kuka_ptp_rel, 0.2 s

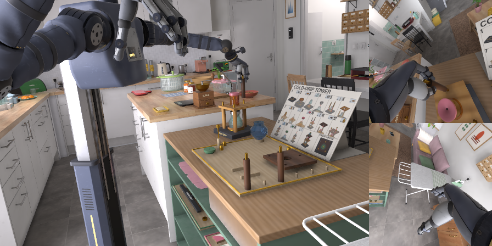R joints -18 69 60 116 81 -98 8, 374 -500 499, 0 0 -100, 100 0 0, 96, tips 15 -12 123, 21 106 124, 4 106 125, -13 107 122, -28 104 102. L joints 87 92 -102 80 62 -49 56, 444 714 296, 0 0 -100, -61 -79 -1, 14, tips 14 -33 124, 23 -62 125, 6 -62 124, -10 -43 56, -22 -42 51. Torso joints 875. Base. Camera 564 -992 496, -27 93 -24, 96 25 -9

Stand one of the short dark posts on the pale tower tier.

R: PTP_REL {A1 0.00, A2 0.06, A3 -0.06, A4 0.01, A5 0.00, A6 0.04, A7 0.06}
L: PTP_REL {A1 -0.21, A2 -0.10, A3 -0.15, A4 -0.10, A5 -0.04, A6 0.29, A7 0.21}
L: GRIP(0.0)
